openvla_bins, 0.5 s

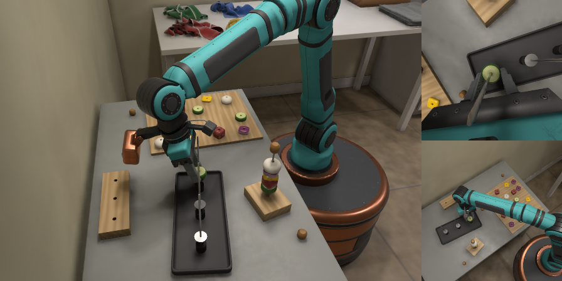R -37 78 836, 32 75 58, -4 63 -78, 39. Camera 660, 0 -78 -63

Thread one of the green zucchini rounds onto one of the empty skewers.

128 129 129 128 128 128 122
